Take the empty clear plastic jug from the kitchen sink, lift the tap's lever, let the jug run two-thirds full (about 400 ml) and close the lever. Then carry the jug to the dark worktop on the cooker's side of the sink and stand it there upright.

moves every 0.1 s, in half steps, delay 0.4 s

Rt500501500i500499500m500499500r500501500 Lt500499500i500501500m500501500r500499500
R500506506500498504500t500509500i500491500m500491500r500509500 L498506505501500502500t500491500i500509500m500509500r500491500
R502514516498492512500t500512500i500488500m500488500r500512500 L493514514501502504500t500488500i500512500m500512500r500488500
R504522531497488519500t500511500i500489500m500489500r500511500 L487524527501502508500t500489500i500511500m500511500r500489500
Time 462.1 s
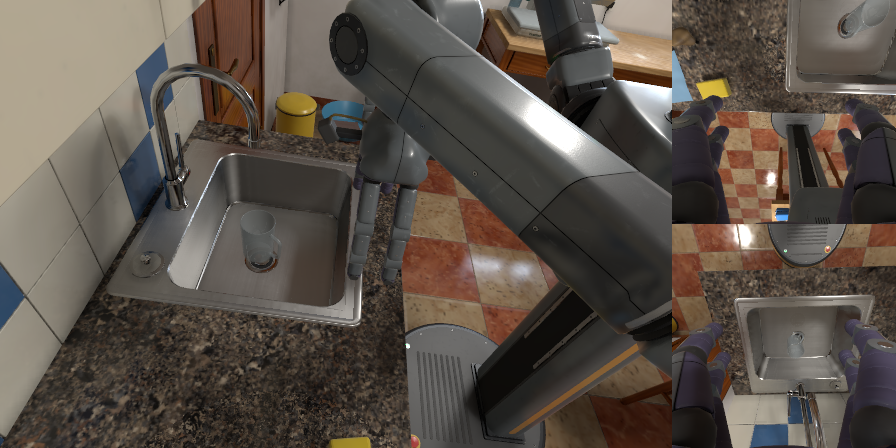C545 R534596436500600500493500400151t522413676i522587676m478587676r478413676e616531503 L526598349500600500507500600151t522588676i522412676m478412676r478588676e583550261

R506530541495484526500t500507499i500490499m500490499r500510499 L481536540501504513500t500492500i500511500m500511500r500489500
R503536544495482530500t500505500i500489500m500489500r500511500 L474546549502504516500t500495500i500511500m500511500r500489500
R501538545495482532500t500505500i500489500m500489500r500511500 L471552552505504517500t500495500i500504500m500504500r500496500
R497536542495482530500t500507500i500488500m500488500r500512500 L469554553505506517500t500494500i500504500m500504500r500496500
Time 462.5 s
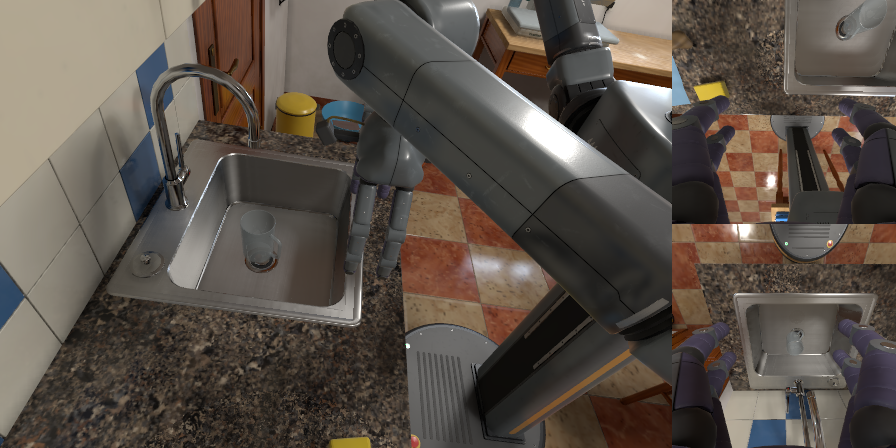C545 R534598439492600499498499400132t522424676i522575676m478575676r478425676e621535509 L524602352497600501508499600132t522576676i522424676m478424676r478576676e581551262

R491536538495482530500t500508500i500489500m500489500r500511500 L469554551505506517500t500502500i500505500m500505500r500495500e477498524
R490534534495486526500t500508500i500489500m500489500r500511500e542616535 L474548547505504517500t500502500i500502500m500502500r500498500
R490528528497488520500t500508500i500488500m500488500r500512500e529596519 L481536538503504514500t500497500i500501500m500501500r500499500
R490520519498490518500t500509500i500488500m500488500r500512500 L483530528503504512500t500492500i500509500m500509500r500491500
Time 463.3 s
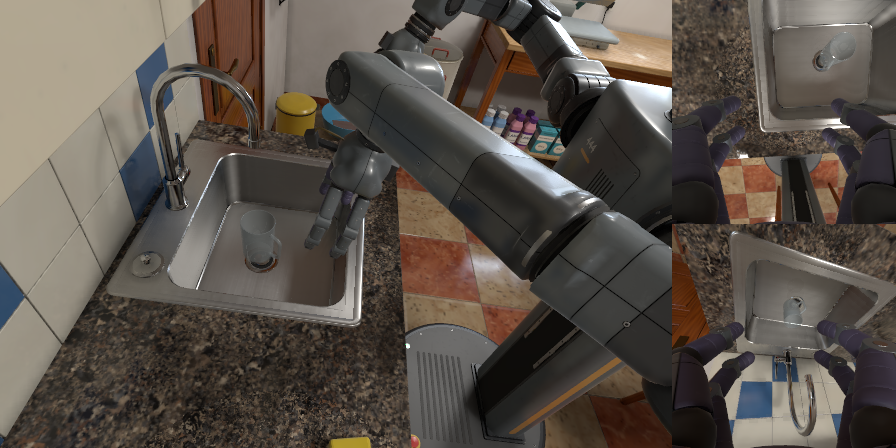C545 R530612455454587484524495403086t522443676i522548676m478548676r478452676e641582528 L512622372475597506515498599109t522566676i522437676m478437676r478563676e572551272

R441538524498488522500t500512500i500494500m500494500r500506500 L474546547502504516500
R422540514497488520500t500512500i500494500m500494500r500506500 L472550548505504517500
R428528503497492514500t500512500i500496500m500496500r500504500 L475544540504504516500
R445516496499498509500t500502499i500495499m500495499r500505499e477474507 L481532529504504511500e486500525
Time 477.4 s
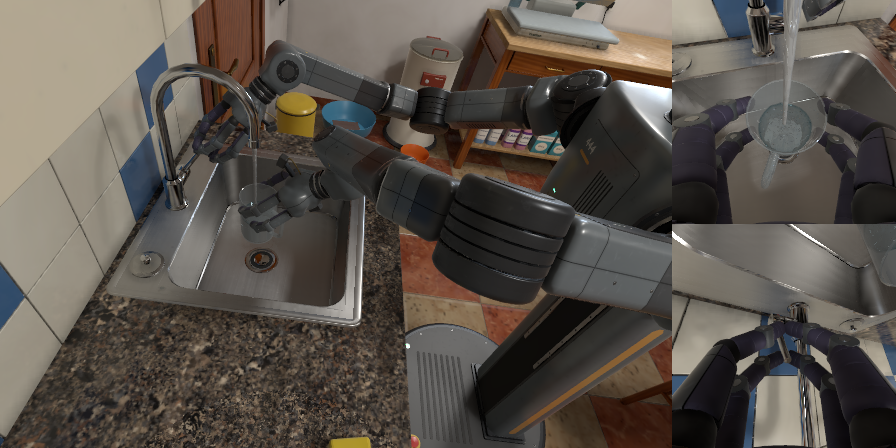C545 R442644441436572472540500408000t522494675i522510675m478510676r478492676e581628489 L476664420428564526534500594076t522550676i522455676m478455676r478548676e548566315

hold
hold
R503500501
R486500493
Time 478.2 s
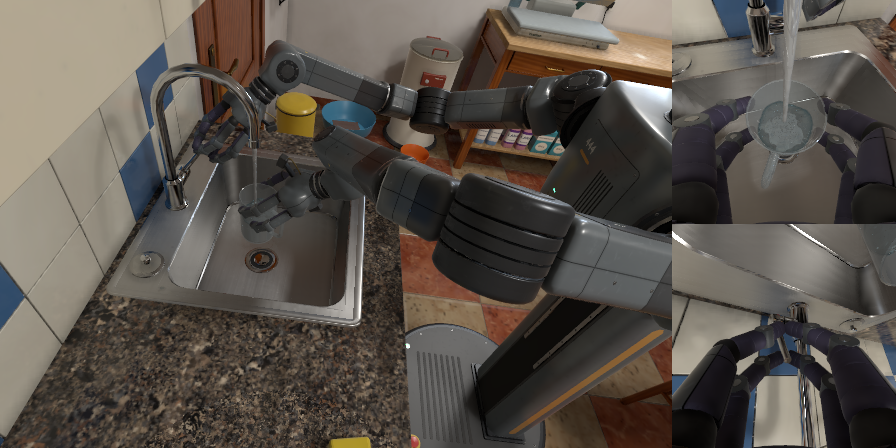C545 R442644441436572472540500408000t522494675i522510675m478509676r478492675e581628489 L476664420428564526534500594076t522550676i522455676m478455676r478548676e548566315

R461456500t499512495i500483492m500483492r500516492
R459466499t499522489i500468483m500470483r500529484
R461474498t499526485i500461476m500464477r500535478
R469482497t499524486i500464478
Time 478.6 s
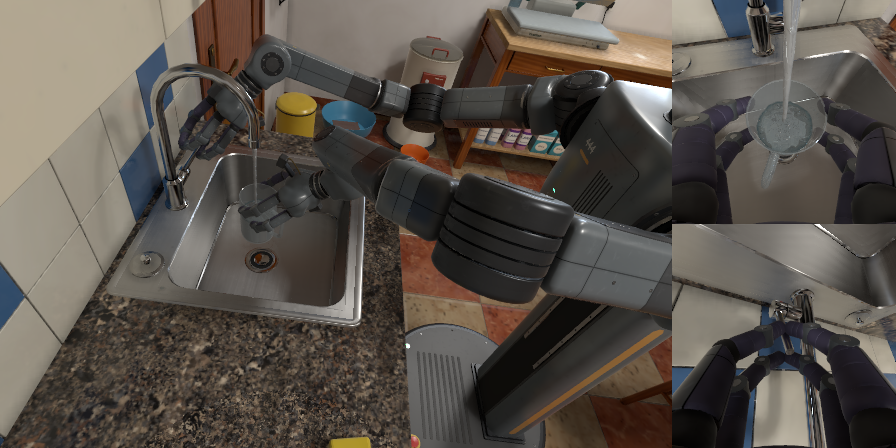C545 R433639440437573473540500408000t523493675i522512676m478508676r478492675e573622483 L476664420428564526534500594076t522550676i522455676m478455676r478548676e548566315

R477484496
R481486495m500466478
hold
Rt498523487i500462477
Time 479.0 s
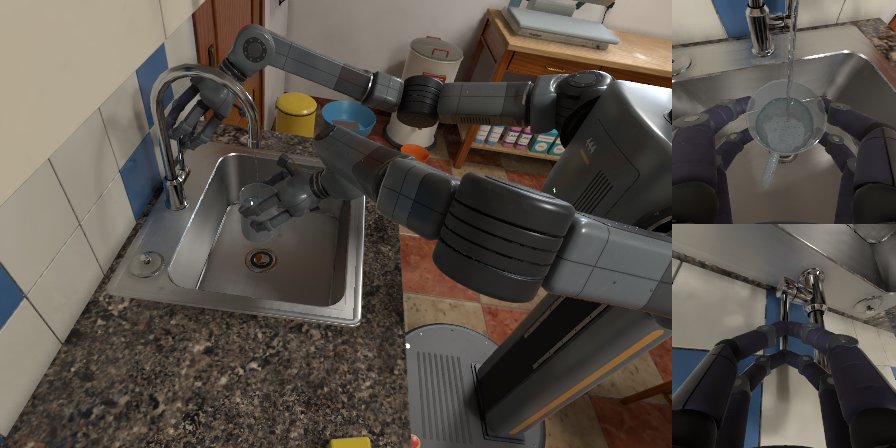C545 R426636441438574472540499408000t524497674i522510675m478507675r478494674e568616477 L476664420428564526534500594076t522550676i522455676m478455676r478548676e548566315

hold
R485486495 L499498496
R493478494i500461477 L501492487500502500500
R506470493 L502482473
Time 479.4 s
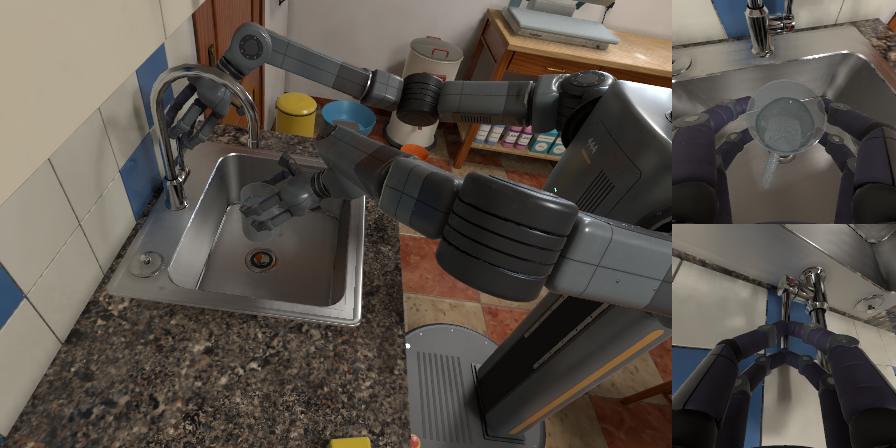C545 R426636441438574473540499408000t524498674i522511676m478507675r478494674e567615476 L476663420428564526534500594076t522550676i522455676m478455676r478548676e548566315

R525464499 L504466455
R545464506 L509452441
R559484518t499522486 L512444426500502500500e529460428
R559500530 L511442420e538458422
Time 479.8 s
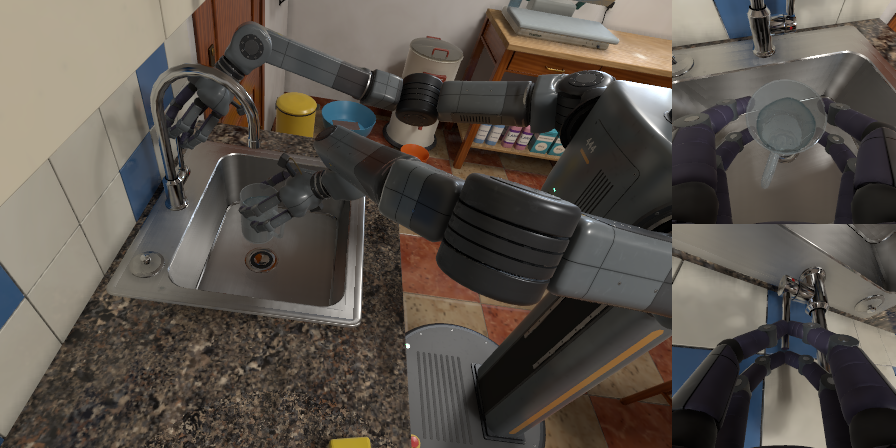C545 R426635441438573473540500408000t524498674i522510676m478507675r478494674e568616478 L476662417428564527535500594076t522550676i522455676m478455676r478548676e549564312

R557508540 L508446417500502500500e544466416
R553508537 L507454415500504500500e550474414
R543504526 L505462405e553482417
R529500514 L505470399
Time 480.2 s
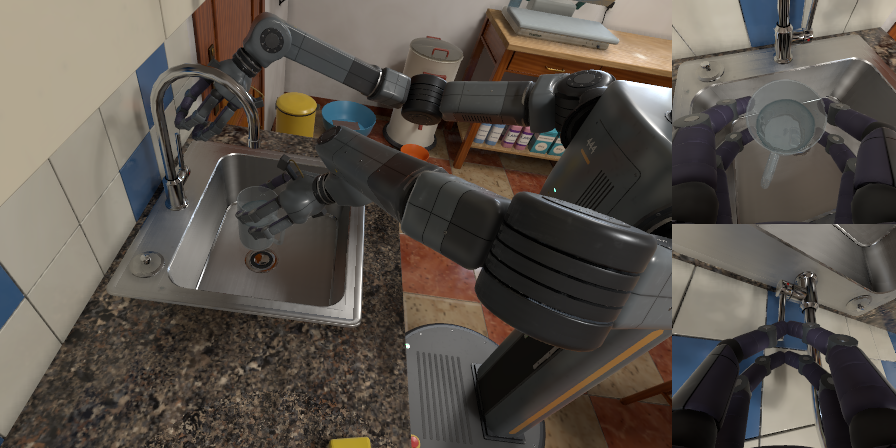C545 R437630444436572473539501408000t523498674i522510676m478507675r478494674e575620487 L478651402428564528536500593076t522550676i522455676m478455676r478548676e555556296

R515498505t499517490i500469483m500473484r500526485 L502480398499502498500
Rt499510494i500478489m500482490r500517491 L499488399e560508422
R500502500t499504497i500488494m500491495r500508495 L497494400500502500500e561526422
Rt499498500i500497498m500500499r500499499 L499498401500502500500e568558411
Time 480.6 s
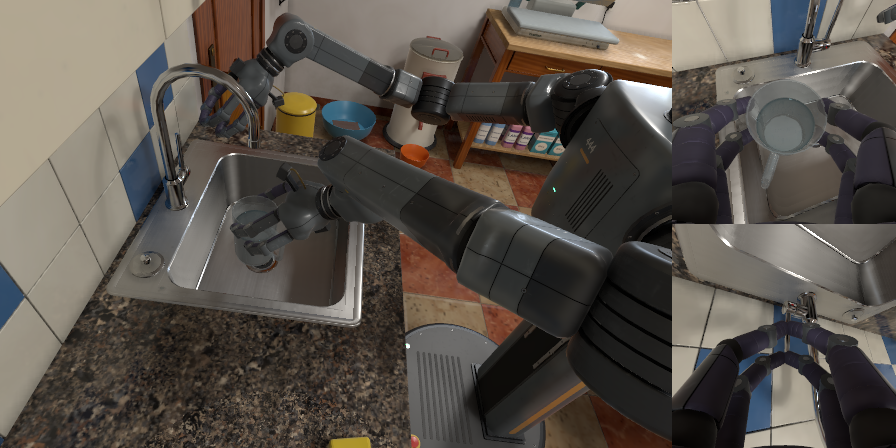C545 R446631451436572473540500408000t523498674i522510676m478507675r478494674e583623495 L479643382429564529538500593076t522550676i522455676m478455676r478548676e567553277

Rt499498500m500500499 L499498399500502500500e571582414
Ri500498499m500500499 L498498397500502500500e574586425
Rr500501500 L498498397500502500500e578576437
R501498502 L499498401500502500500e577564450
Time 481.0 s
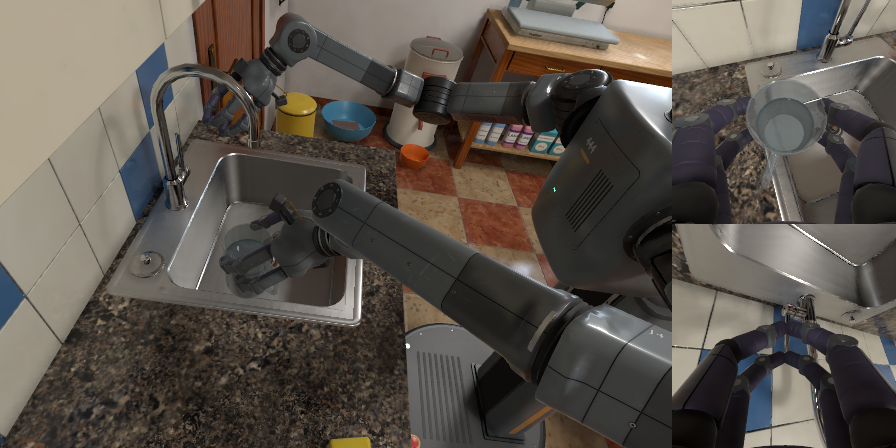C545 R447632451436572472540500408000t523496674i522510676m478507675r478493674e584623495 L478641362430564530540500592076t522550676i522455676m478455676r478548676e577556263

Ri500497499 L501502409500502500500e566552465
Rm500498500 L501510420e553536477
L499520442501502502500e537522485
L499526466e520514492
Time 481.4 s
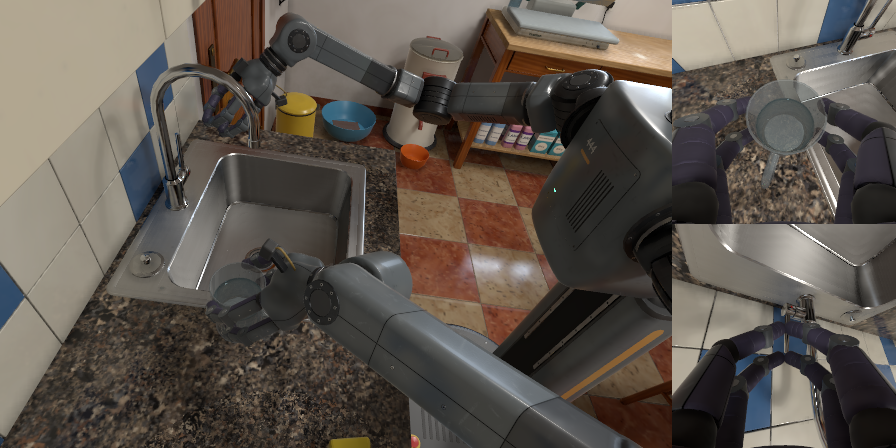C545 R447632451436572472540500408000t522494675i522510676m478509674r478491674e584623495 L478642337430565532541500591076t522550676i522455676m478455676r478548676e598577244

Rm500498499r500502499e500506496 L500526485e504504499
Rt500501499 L501518497498500501500e498500501
Ri500497499m500498499 L503506501
Rt500502500
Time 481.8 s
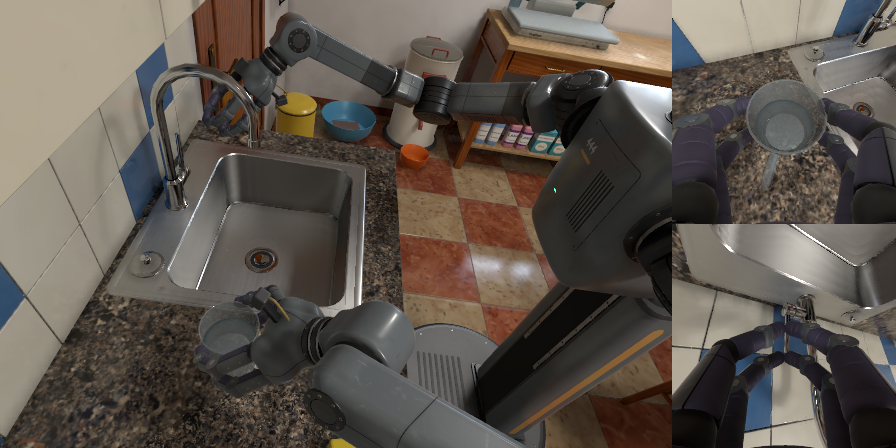C545 R447632451436572473540500408000t522494675i522510676m478509675r478491675e584623495 L477646323431564533542499591076t522550676i522455676m478455676r478548676e607583240

R502498499t500502500r500503500
Ri500497499m500497500
Rm500497499
Rm500497499
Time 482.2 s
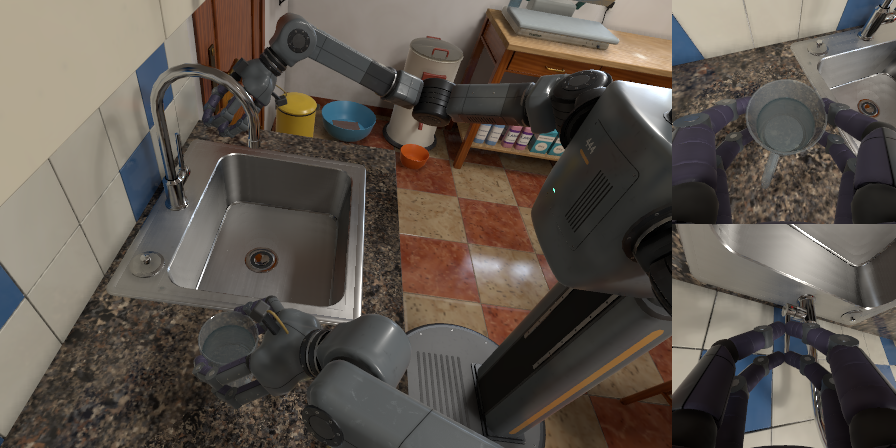C545 R447632451436572472540500408000t522493674i522510676m478508675r478492674e584624495 L477649323430564532542500591076t522550676i522455676m478455676r478548676e607583240

Rt500497501i500501500m500501500r500498500 L500500500t500488499i500520496m500520496r500478497
Rt500478503i500519502m500520502r500480502 Lt500501500i500501500m500501500r500500501
Rt500461503i500536502m500540502r500460502 Lt500502500i500499500m500499500r500501500
Rt500460500i500542500m500543500r500457500 Lt500502500i500498500m500498500r500502500
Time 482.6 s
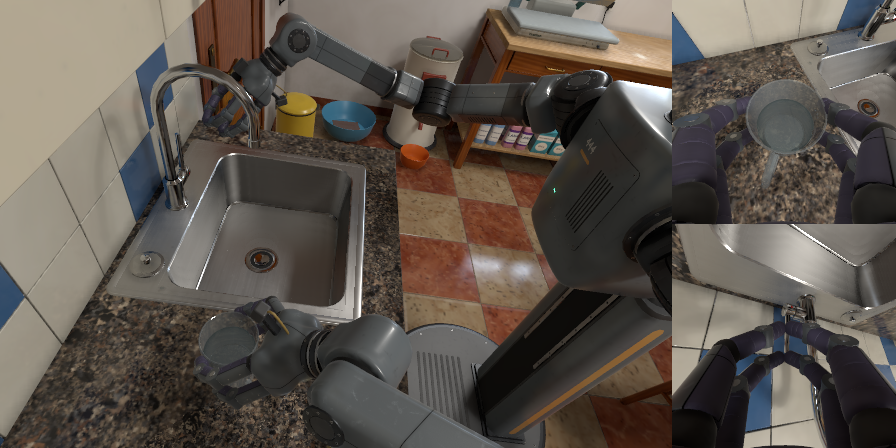C545 R447632451436572473540500408000t522494675i522510676m478508675r478492675e584624495 L478649323430564532542500591076t522550676i522455676m478455676r478548676e607583240

Rt500471497 L504492500t500503500i500497500m500497500r500503500
Rt500486498i500515498r500486498 L508478499t500507500i500490500m500489500r500507500
Rt500495499m500504499 L513458495t500515500i500480500m500480500r500515500
Ri500501499r500499500 L522442491t500511500i500481500m500483500r500514500
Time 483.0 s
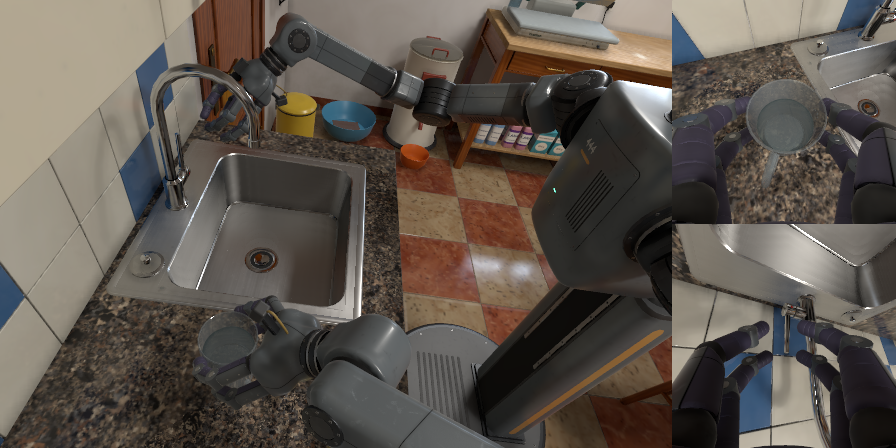C545 R447632451436572473540500408063t522458678i522541678m478541678r478459678e584624495 L477649323431564532542500591082t522553676i522452676m478453676r478551676e606583240

L533432485i500490500m500490500
Rt500501500i500499500 L544432480
L551438476i500501500
L552448475
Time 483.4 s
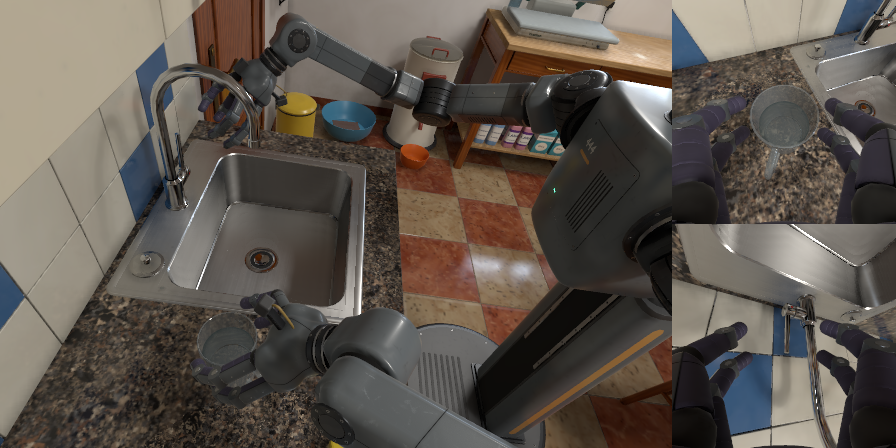C545 R447632451436572472540500408091t522445676i522555676m478555676r478445676e584624495 L480642322430564532542500591107t522564676i522438676m478439676r478561676e609583239

L545458478
L531472486
L519486493
hold
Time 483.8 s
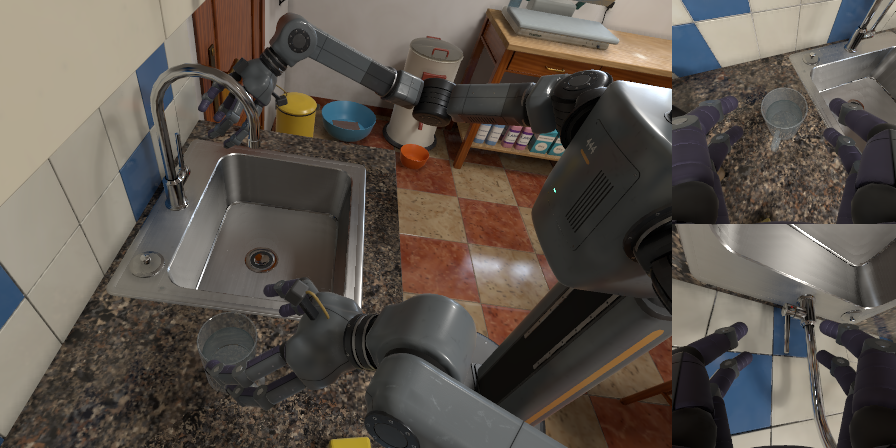C545 R447632451436572472540500408090t522445676i522555676m478554676r478445676e584624495 L491627317430564532542500591115t522567676i522432676m478433676r478567676e625590236

hold
hold
hold
hold
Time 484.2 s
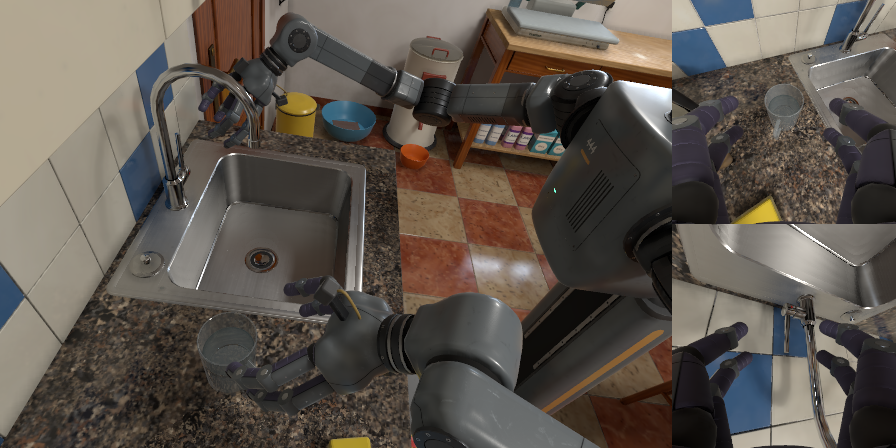C545 R447632451436572472540500408090t522445676i522555676m478554676r478445676e584624495 L496623314430564532542500591115t522567676i522432676m478433676r478567676e630592236

hold
hold
hold
hold
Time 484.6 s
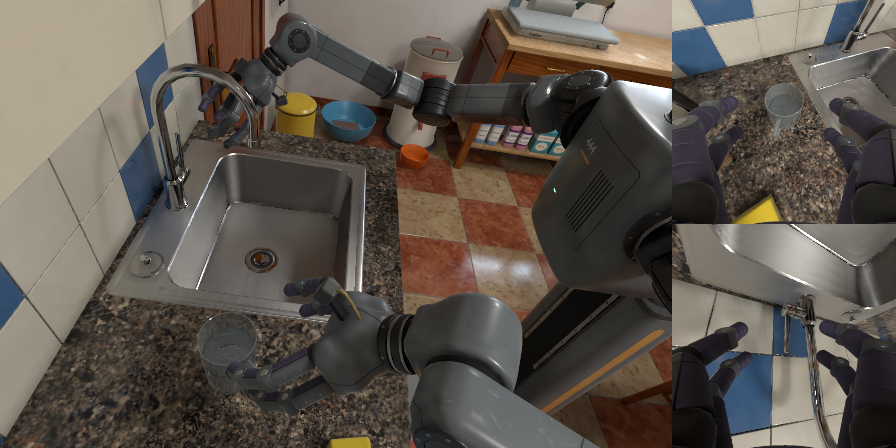C545 R447632451436572473540500408090t522445676i522555676m478554676r478445676e584624495 L496623314430564532542500591115t522567676i522432676m478433676r478567676e630592236

hold
hold
hold
hold
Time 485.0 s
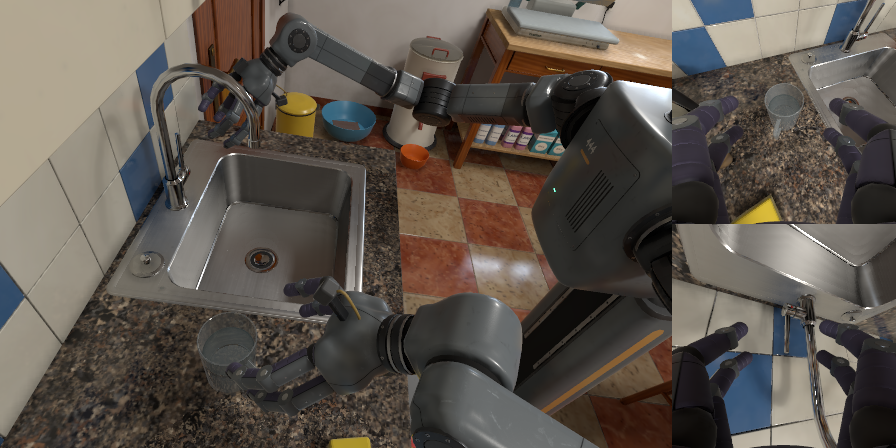C545 R447632451436572473540500408090t522445676i522555676m478554676r478445676e584624495 L496623314430564532542500591115t522567676i522432676m478433676r478567676e630592236

hold
hold
hold
hold
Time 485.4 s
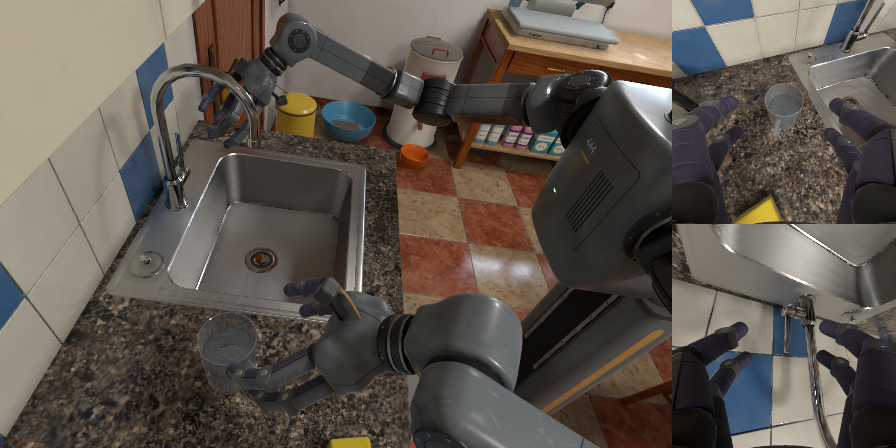C545 R447632451436572473540500408090t522445676i522555676m478554676r478445676e584624495 L496623314430564532542500591115t522567676i522432676m478433676r478567676e630592236

hold
hold
hold
hold
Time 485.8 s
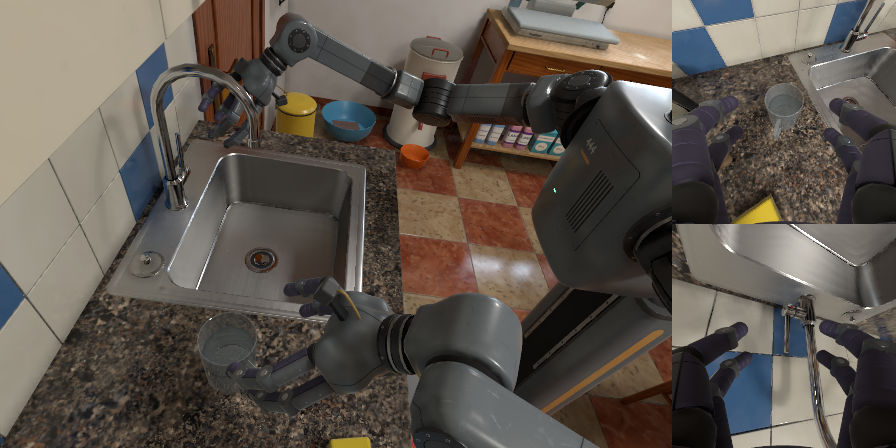C545 R447632451436572473540500408090t522445676i522555676m478554676r478445676e584624495 L496623314430564532542500591115t522567676i522432676m478433676r478567676e630592236

done
